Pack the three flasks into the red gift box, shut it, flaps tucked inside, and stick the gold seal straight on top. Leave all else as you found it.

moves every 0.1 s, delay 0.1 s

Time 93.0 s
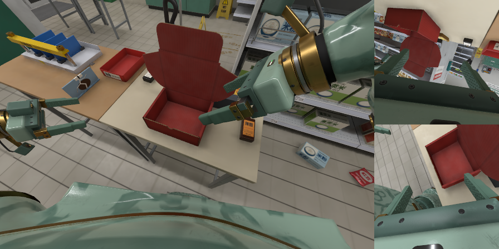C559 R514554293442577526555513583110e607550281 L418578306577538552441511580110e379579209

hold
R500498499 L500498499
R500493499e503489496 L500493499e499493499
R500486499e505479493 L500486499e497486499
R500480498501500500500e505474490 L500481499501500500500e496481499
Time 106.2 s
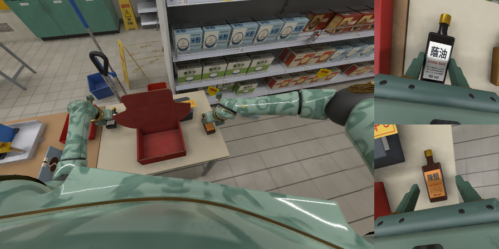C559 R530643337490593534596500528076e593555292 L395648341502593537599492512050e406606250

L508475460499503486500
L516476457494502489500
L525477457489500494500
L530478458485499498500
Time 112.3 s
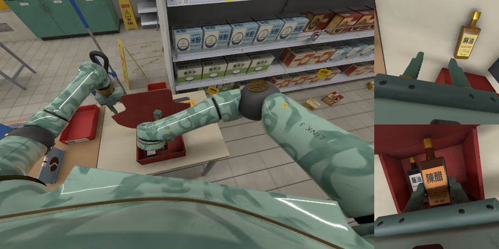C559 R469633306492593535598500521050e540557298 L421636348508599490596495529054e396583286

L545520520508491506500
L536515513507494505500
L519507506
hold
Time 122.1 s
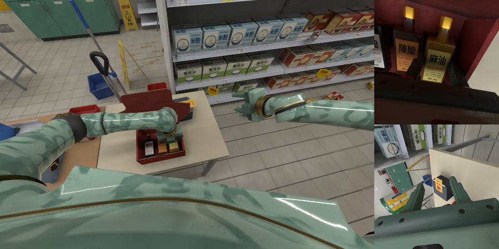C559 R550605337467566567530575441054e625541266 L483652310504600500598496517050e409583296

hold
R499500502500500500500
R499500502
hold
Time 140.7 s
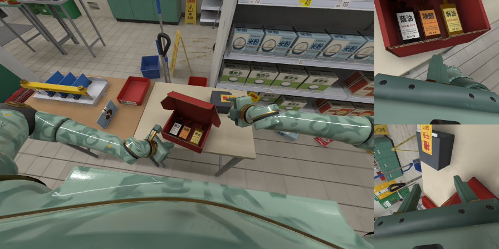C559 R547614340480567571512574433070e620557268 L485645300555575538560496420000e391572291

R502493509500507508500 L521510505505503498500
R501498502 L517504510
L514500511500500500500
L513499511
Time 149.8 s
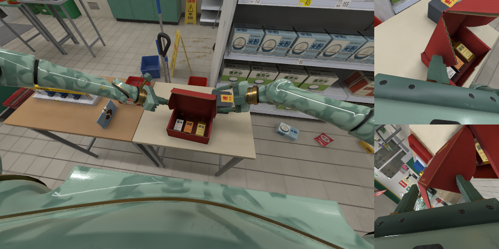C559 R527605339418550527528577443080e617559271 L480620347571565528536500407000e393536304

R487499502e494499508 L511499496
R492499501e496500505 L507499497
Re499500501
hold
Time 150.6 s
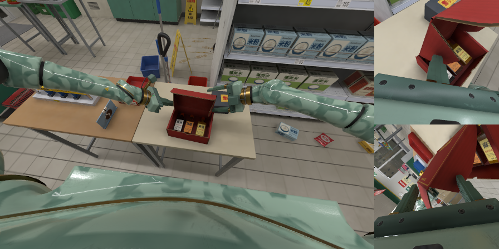C559 R523606339418550529529579447080e616559272 L483620346571564528536500407000e394537304

R499503498508500498500
R499503498508500497500
R499503498508500497500
hold
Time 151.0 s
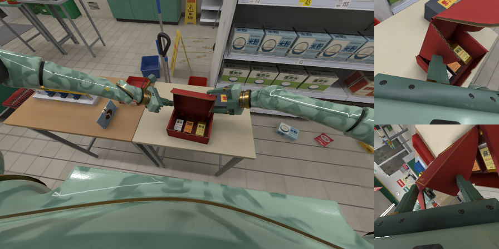C559 R523607339420549535532584457080e617559271 L483620346571565527536500407000e394537304

hold
R499501499
hold
R499501499501499499500 L500500500
R498503497503499499500 L499501499
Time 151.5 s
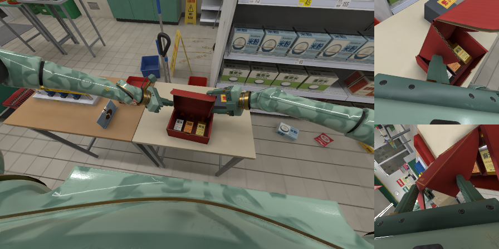C559 R523607339420549536533585458080e617559271 L483620346571564527536500407000e394537304

R498504494506500498500e502495500 L499502497
R497506492508500497500e503493500 L499504495
R497506491508500497500e502496499 L498505494
R497507489508500497500e502504495 L498506494
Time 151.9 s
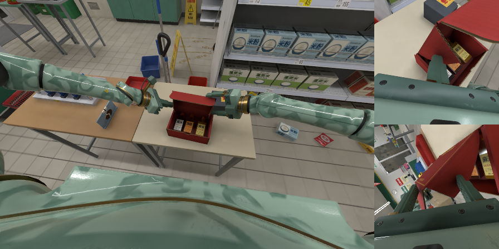C559 R522609336422546541535588468080e618558270 L482621344571564528536500407000e392539303

R497507490509500497500e502511492 L499506494
R496507490508499498500e501520487 L499506494
R497507492508500498500e500524484 L499505494
R499505495505500498500e500516489 L499503496
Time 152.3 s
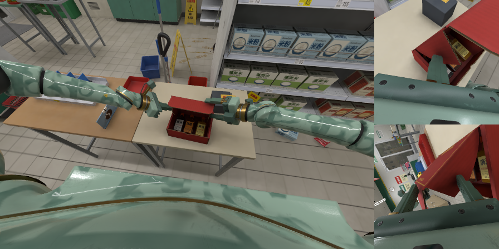C559 R521611331423543547537590479080e619565265 L481624341571564528536500407000e390542302

Re500507495
hold
hold
R498504496503500499500 L500502497
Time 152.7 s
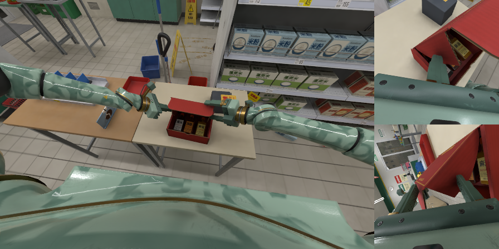C559 R521611331423543547538590481080e619566264 L481624341571564528536500407000e390542302

R498507493507500498500 L499505495
R498508492508500497500 L499507495
R498508492508500497500 L499506495
R498509492509500497500 L499507495
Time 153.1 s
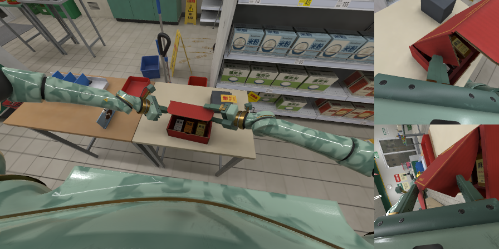C559 R520614328424539552541591491080e618574257 L481627339571564528536500407000e389545300

R498509493509500497500 L499507496
R498509493508501497500 L499507496
R498509493507501497500 L498506497499499501500
R499508493500502496500 L491503499496495504500
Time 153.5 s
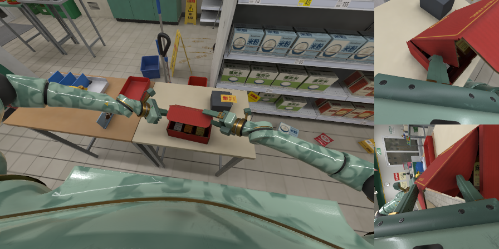C559 R519617325426535557544590502080e616582250 L480630337571565528537499407000e389548299

R500506492493503495500 L484500501492491508500
R501505492490503494500 L480499500490488510500
R501504492490503494500 L479499497489487510500e509470509
R501504492489503494500 L479500494489487511500e509471508
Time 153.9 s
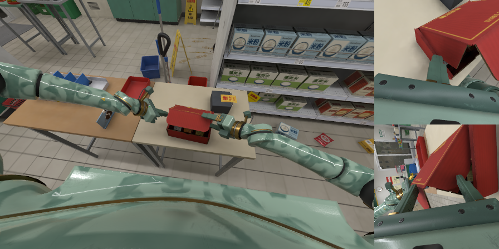C559 R520619322432548555551585489080e616583249 L472630337557577528551494414000e391537302

R500504492489503494500 L481500492489488511500e505479504
R500504492490504494500 L482500488489488511500e502487501
R500503492490504494500 L483500484489488511500e500494499
R500503492489503495500 L484501482489487511500e496499497
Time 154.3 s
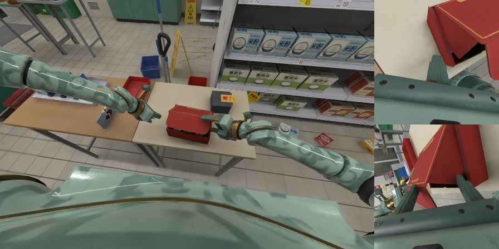C559 R520620318439562550557578473080e615583252 L464630332538589524567491426000e391531302

R500503492489503495500 L485501479489487511500e496503497
R500502493489503494500 L486501476489488511500e496506497
R500502493490503494500 L487500474490488511500e495507497
R499502493490503494500 L488501471489488510500e497509498
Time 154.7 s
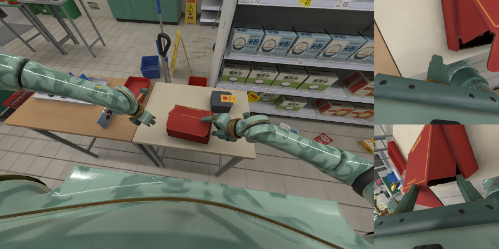C559 R520621315447573543561568459080e613582257 L458630322519597515581493441000e389534301

R499502493490503494500 L489501470490489510500e499510499
L493500480494493507500e500506500
R500500498497501499500
hold
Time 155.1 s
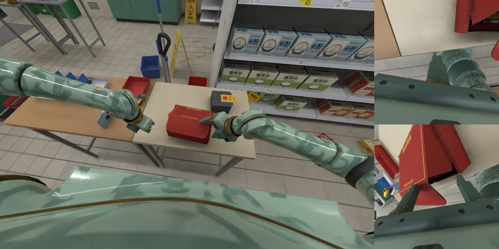C559 R520622313452580537563560451080e611581261 L454630314508599507587497451000e389536301

hold
R500500499495500501500 L519497488496500501500e513507510
R499499498490500502500 L537494476493501501500e529506521
R499498498489500503500 L546493472492500502500e540503527
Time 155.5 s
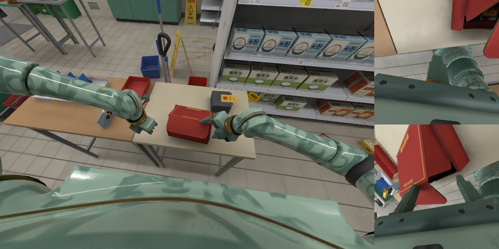C559 R520621313451582531562557447080e611580262 L462629309507600502587495451000e395538305

R500498498489500503500 L546493475493497503500e549501527
R500498498488500503500 L546495478494495504500e555498526
R499498499488500503500 L546496482496494504500
R499498500488500503500 L546495487501496502500
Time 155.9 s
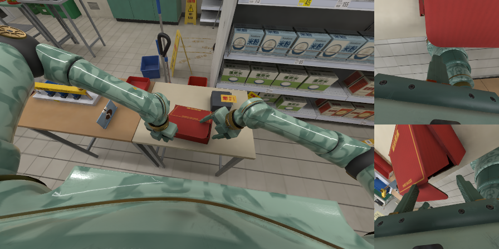C559 R520621312447583517560550437080e611577266 L482627300501600494590497457000e418537316

R500498501488500503500 L542494494505499501500
R500499501488500503500 L530498505505500500500
R500499502489500503500 L519504514
R500500502493500501500 L510512516501500499500
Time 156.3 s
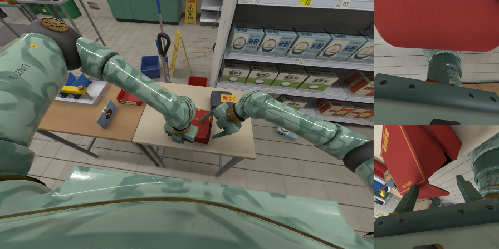C559 R520620313443582502558541429080e609575269 L495626301500600500591500458000e433537319

L504518513503501498500
R500500500500500500500 L502519512505501498500
L503517514506500497500
L504514517506500497500
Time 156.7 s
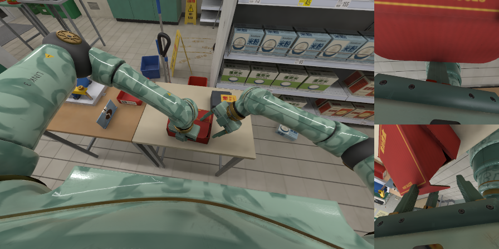C559 R520620313443582501557540429080e609575270 L497634306503600506590500457000e434543318

L504511519507500497500
L504508519507500497500
L504505517506500497500
L503502511
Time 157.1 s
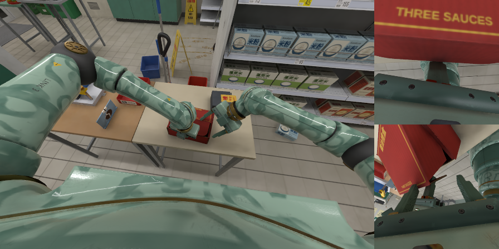C559 R520620314443582501557541429081e610575269 L499639313507599514590500457000e433547318

hold
hold
hold
L501495501501493500500
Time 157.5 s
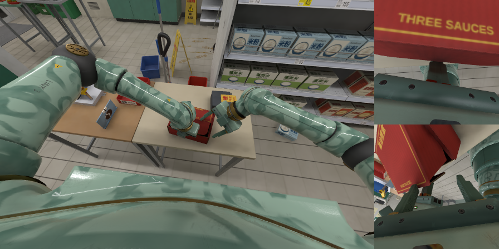C559 R520620314443582501557541429080e610575269 L499639314508599515590500457000e433547318

L502493501500487500500
L502494501500490500500
R499502497
hold
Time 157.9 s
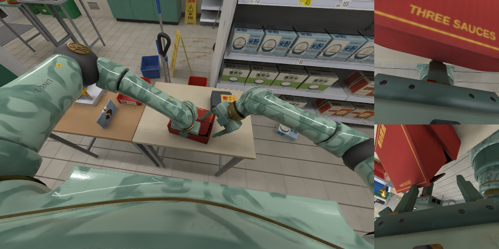C559 R520620314443582502557541428080e610575269 L500638314505599516595500469000e434547318

hold
L501497500501500500540
L501497500501500500540
L501497501500500499540
L501497501500500499536
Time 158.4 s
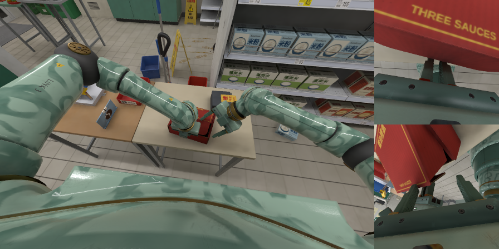C559 R520620313443582502557541428080e610575269 L500638314505599516595501469039e434547318

hold
hold
L502497501
L502498503
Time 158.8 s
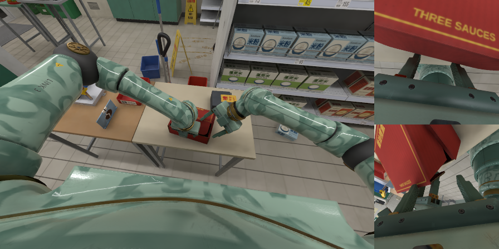C559 R520620313443582501557541428080e610575269 L500638314505599516595500469064e434547318

L502498505
L503498506
L503497507
L503497507
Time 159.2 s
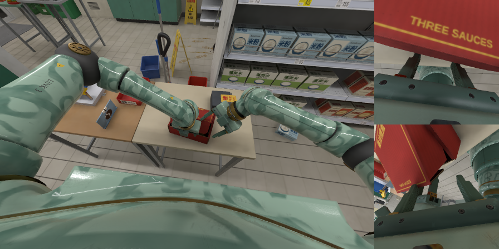C559 R520620313443582501557541428080e610575269 L500638316505599516595500469064e435547318

L502497505
hold
hold
R498505496 L500497501503499498500
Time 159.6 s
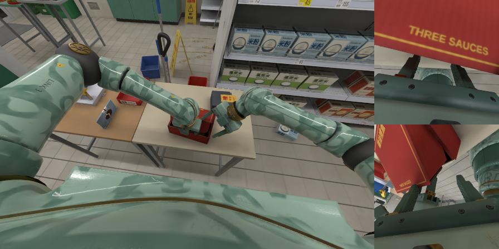C559 R520620313443582501557541428080e610575269 L501638317505599516595500469064e435547318

R497509494 L500497501506499497500
R497510494 L500497501507500497500
R498510494500499499500 L501497501507500497500
R498511494501499498500 L501497501506499498500
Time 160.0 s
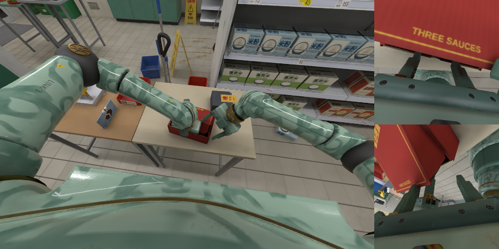C559 R519623312443582501557541429080e609576268 L501638318509596525595500469064e434548318

R498510495 L500498500505499498500
R499508496501500499500 L500500500504500498500
R499508496 L499500500
R499505498501500500500 L499500500501500500500
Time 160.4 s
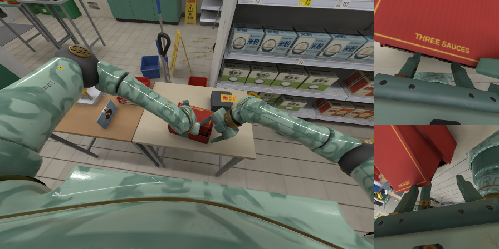C559 R519627310444583503558541429080e609578267 L501637318511595530595499469064e433549317

L500499501
hold
hold
R499508497502500499500 L496494493
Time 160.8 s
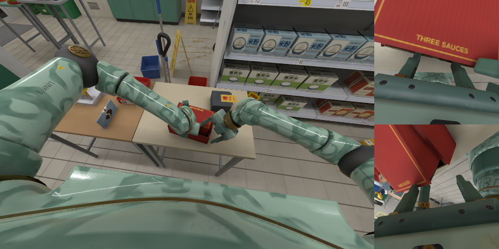C559 R519627310444583503558542430080e609579266 L501637318511595530595499469064e433548318

R499517495504500498500 L490487486
R499522495505500497500 L481480488
R499523496506499497500 L473475495
R499523497506499498500 L470473502
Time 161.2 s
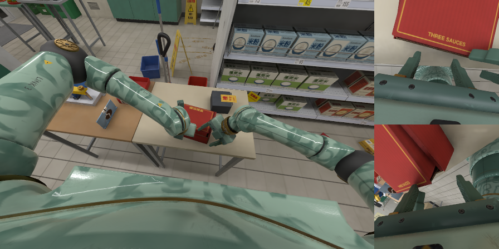C559 R518635308447584510559545433080e608583263 L493629314511595531595499469064e426543317

R500521498505500498500 L471473506500500500500e467474494
R500516498504500498500 L477478506e474477494
R501512499 L483485505
R501510499501500499500 L487489504
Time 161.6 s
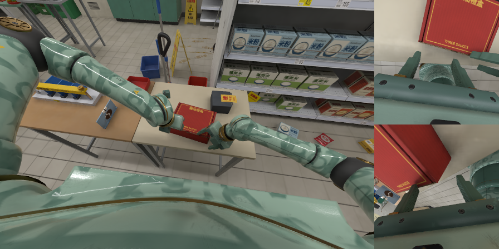C559 R518642308448584514560548436080e607586260 L483620317511595531595499469064e414534315

R501508500501500499500 L489491504
R501508500 L493495503
R501508500
L500500501
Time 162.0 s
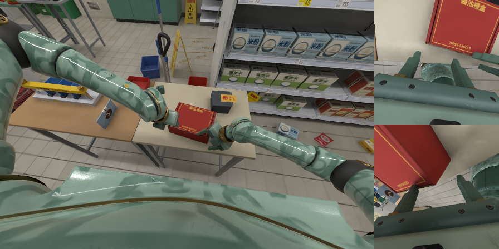C559 R518643308447583517560551438081e607587259 L480618318511595531595499469064e410532314

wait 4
L500500501
hold
hold
R505492497
R509476494
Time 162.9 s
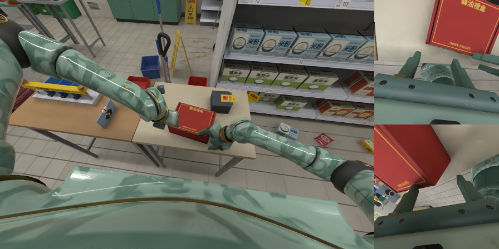C559 R518643308447583517560551438081e608586259 L480617318511595531595499469064e410532314

R510463493
R511459491
R512456491
R511459492500500500500
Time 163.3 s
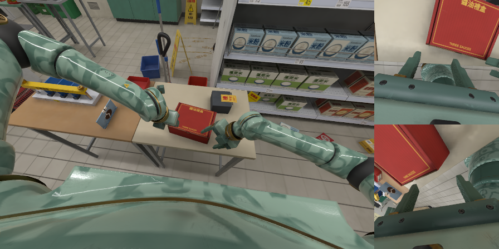C559 R523627304449584516560548437080e615577260 L480617318511595530595499469064e410532313

R507473495
hold
hold
hold
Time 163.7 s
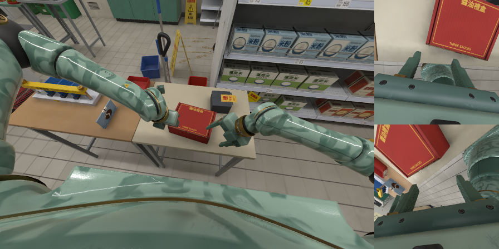C559 R526618303449584516560548437080e617574259 L480617318511595530595499469064e410532313

B501500502
B505499510
B511499520
B517498530
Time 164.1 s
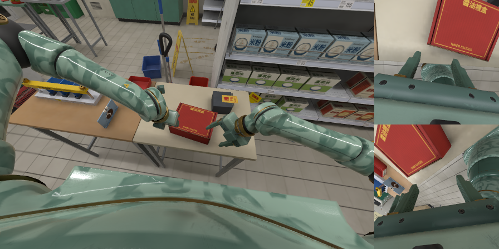C559 R525618303449584516560549437080e617574260 L480617318510595531595500469064e410532314

B522498538
R500500500 B524498543
B526498547
B526497547
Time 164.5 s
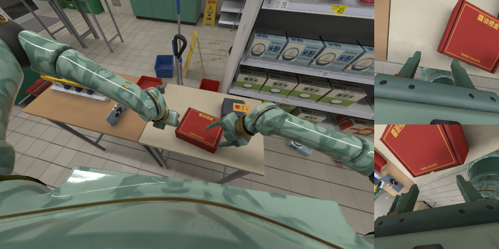C559 R526618302449584516560548437080e617574259 L480617318511595530595499469064e410532313

B524497543
L500500500 B520498537
B516499529
B511499520
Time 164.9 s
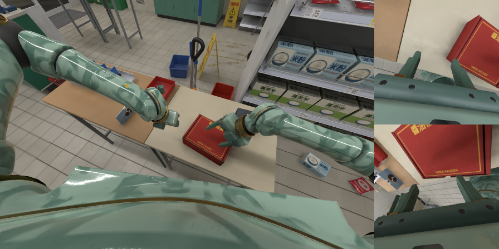C559 R526618302449584515560548437080e617574259 L480618318511595530595499469064e410532313

B505499510
hold
hold
hold
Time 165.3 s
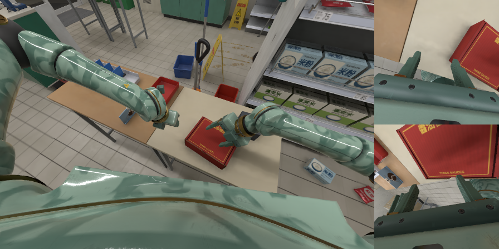C559 R526618303449584516560548437080e617574260 L480617318511595530595499469064e410532313

hold
hold
hold
hold
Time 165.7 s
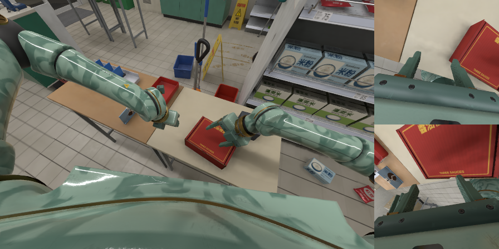C559 R526618302449584516560548437080e617574259 L480618318511595530595499469064e410532313

R519503505494497502460
R538507511488494504460
R546507514487493505475
R546506514489493506500
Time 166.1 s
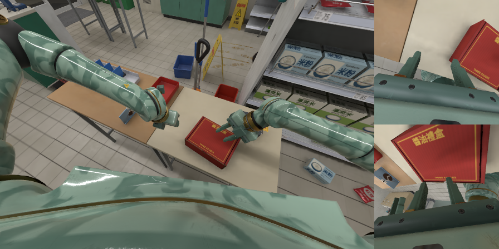C559 R538621306445583501563542435035e622569257 L480618318511595530595499469064e410532313

R546506514491492506500
R545506514494492506500
R545506514498492507500
R545507513501491507500
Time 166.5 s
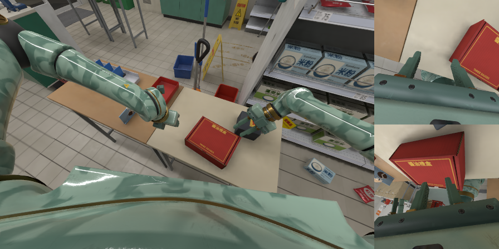C559 R558624312438577486566543439035e623567256 L480618318511595530595499469064e410532313

R546507512505492506500
R547507511508493506500
R548507510510494505500
R548507510512495504500
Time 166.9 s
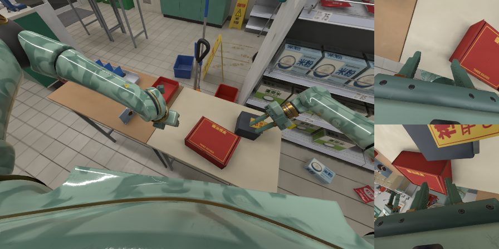C559 R579627318432572486568555451035e623568256 L480618318511595530595499469064e410532313

R548507509514496504500
R547507508514496504500
R547507508514496503500
R545506508514497503500e488510513
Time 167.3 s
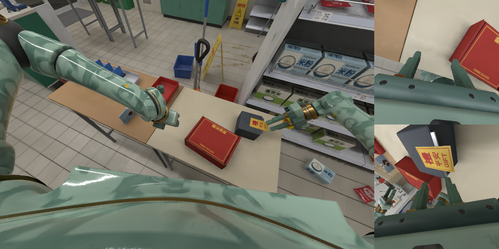C559 R600630322428569497566568468035e621569257 L480618318511595530595499469064e410532313

R527504504509498501500e490509510
R508503501503499500500e495504504
R500500500
R499500500
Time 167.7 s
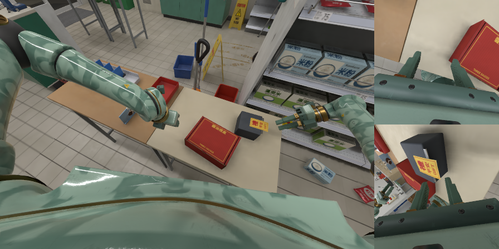C559 R607631323427568501566571475035e619572260 L480618318511595530595499469064e410532313

R499501501
R491509503
R483517505e488514504
R480520505
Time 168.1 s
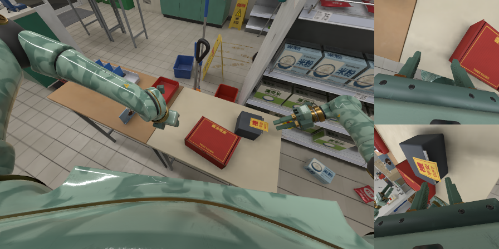C559 R603635324427568501566571475035e616574261 L480618318510595530595499469064e410532313

R481516506
R486507505
R491498503
R495496501
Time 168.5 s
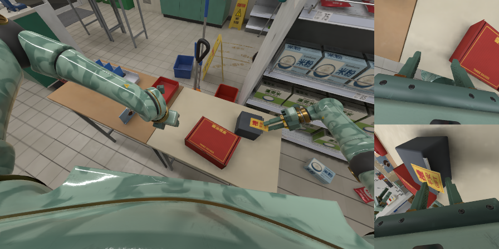C559 R597639326427568501566571474035e613577262 L480618318511595530595499469064e410532313

hold
hold
hold
R500499499500500500465
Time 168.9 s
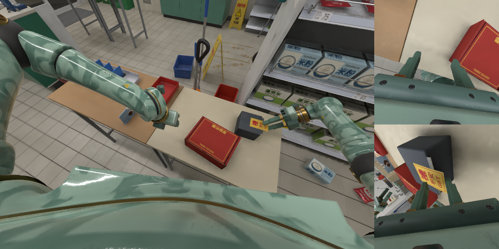C559 R596638326427568501566571474035e614577261 L480618318511595530595499469064e410532313

hold
hold
R500500500
hold
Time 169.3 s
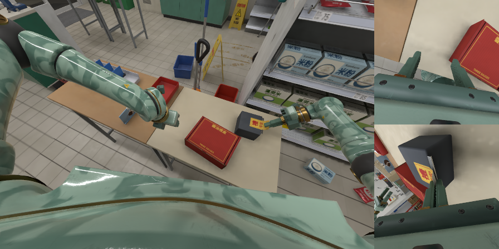C559 R596638326427568501566571475002e614577261 L480618318511595531595499469064e410532313

hold
hold
hold
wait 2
R499498500
